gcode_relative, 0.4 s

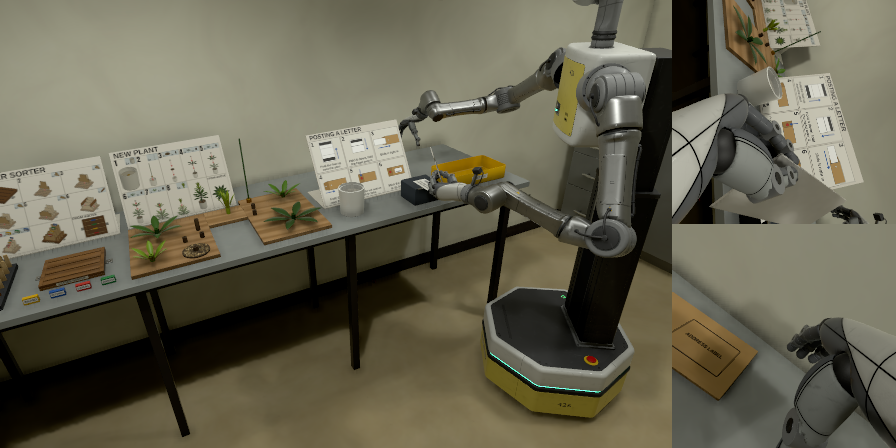R 649 -535 867, 8 11 -99, 71 -70 -2, 104, tips 8 -20 127, 25 122 129, 7 123 130, -11 124 125. L 511 71 943, 18 -97 13, -94 -13 32, 0, tips 18 -45 133, 25 -59 134, 7 -58 134, -11 -70 130. Base. Camera 580 1543 1530, 18 -86 -47, -98 -18 -5

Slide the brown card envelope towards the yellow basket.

T1 G91 G1 X75.5 Y12.5 Z-48.0 A-0.4 B-0.2 C-5.3 S103.7
T2 G91 G1 X0.3 Y0.2 Z-0.2
